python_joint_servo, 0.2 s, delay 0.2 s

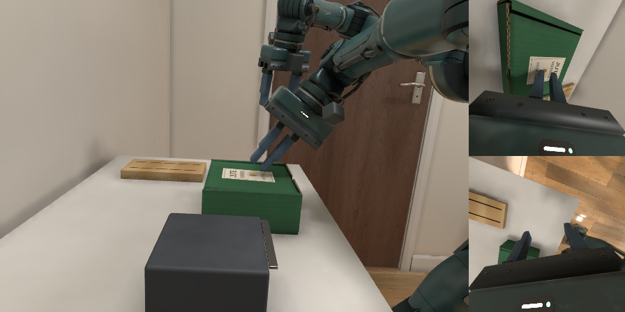R joints 118 47 -109 103 -81 91 -69, 468 -245 180, 10 -15 -98, -85 -53 0, 66. L joints 95 15 -100 102 -123 80 4, 513 -4 94, 59 0 -81, 81 1 59, 12. Torso joints 314. Base. Camera 556 578 243, 1 -97 -24, -100 -2 5
right.servo_j([2.057, 0.818, -1.899, 1.805, -1.412, 1.596, -1.205])
right.gripper.move(0.066)
left.servo_j([1.661, 0.261, -1.752, 1.786, -2.154, 1.398, 0.066])
left.gripper.move(0.012)
torso.move(0.314)
base.move(0.000, 0.000, 0.000)

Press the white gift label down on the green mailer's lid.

right.servo_j([2.056, 0.817, -1.899, 1.802, -1.412, 1.596, -1.206])
left.servo_j([1.635, 0.259, -1.772, 1.798, -2.186, 1.392, 0.094])
left.gripper.move(0.013)
